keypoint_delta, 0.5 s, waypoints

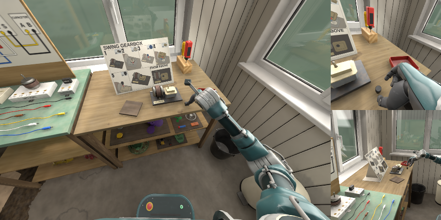R 143 472 471, -37 88 31, 60 -2 80, 28, tips 15 18 124, 15 77 126, 6 44 74, -10 40 67, -22 39 59. Base. Camera 1272, 0 76 65, 100 0 0

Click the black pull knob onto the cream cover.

R488526508503500504497500496t500500500i500501500m500500500r500500499l501500500 B500500500
